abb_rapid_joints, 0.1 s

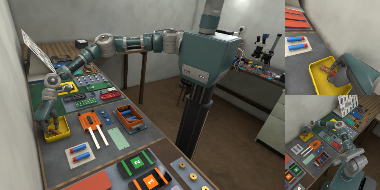R joints 77 52 -103 56 -49 41 142, 643 -338 22, -11 19 -98, 91 40 -2, 12, tips 15 29 125, 16 66 126, 7 45 65, -10 42 59, -21 40 53. Torso joints 743. Base. Camera 792 326 591, -64 -57 -52, -70 71 8
MoveAbsJ [77.0,52.5,-102.5,56.0,-49.2,40.5,142.2], vmax, fine, tool0;
g_MoveTo 11.9;
Set_thumb [15.1,28.7,124.7];
Set_index [15.5,66.3,125.8];
Set_middle [6.6,44.9,65.2];
Set_ring [-9.6,41.6,59.4];
Set_little [-21.4,40.1,53.0];
Set_torso [742.8];
Set_base [0.0,0.0,0.0];

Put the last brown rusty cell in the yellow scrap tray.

g_MoveTo 12.9;
Set_thumb [15.3,28.3,124.7];
Set_index [15.5,65.8,125.8];
Set_middle [6.6,43.9,71.2];
Set_ring [-9.7,41.0,63.6];
Set_little [-21.4,39.1,55.0];
